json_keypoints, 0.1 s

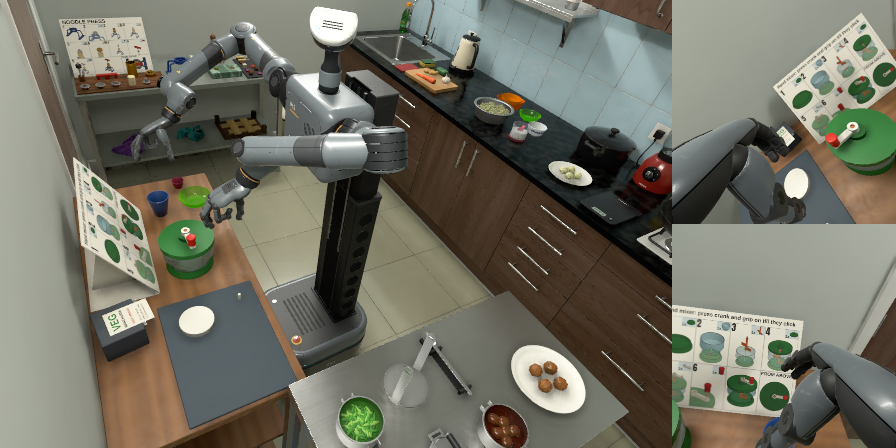R 528 -278 1054, 16 46 -87, 95 -32 1, 90, tips 17 -7 124, 28 100 125, 6 100 125, -13 40 66. L 437 156 1100, 1 0 -100, -100 8 -1, 61, tips 16 -8 123, 27 -85 125, 6 -85 124, -13 -40 67. Base. Camera 697 1021 1892, -45 -60 -66, -86 50 12
{"right": {"points": [509.2, -333.0, 1158.6, 476.3, -260.6, 1053.4, 580.3, -295.7, 1053.9], "thumb": [17.0, -6.5, 123.6], "index": [28.4, 99.6, 124.8], "middle": [5.6, 99.9, 124.5], "ring": [-13.1, 40.3, 66.3]}, "left": {"points": [436.3, 155.9, 1219.7, 396.9, 158.7, 1099.4, 477.4, 152.5, 1100.0], "thumb": [16.4, -8.0, 123.2], "index": [27.0, -84.8, 124.6], "middle": [5.6, -85.4, 124.4], "ring": [-13.1, -40.3, 66.7]}, "base": [0.0, 0.0, 0.000]}

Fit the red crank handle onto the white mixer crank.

{"right": {"points": [509.8, -333.8, 1157.5, 476.5, -261.3, 1052.2, 581.1, -296.7, 1052.7], "thumb": [17.2, -7.1, 123.6], "index": [28.3, 99.6, 124.9], "middle": [5.6, 100.1, 124.5], "ring": [-13.3, 40.3, 65.7]}, "left": {"points": [431.1, 163.4, 1223.6, 391.2, 166.7, 1103.6, 471.1, 160.6, 1103.6], "thumb": [15.7, -7.6, 123.9], "index": [26.9, -84.8, 124.6], "middle": [5.6, -85.5, 124.3], "ring": [-13.5, -40.2, 65.9]}}
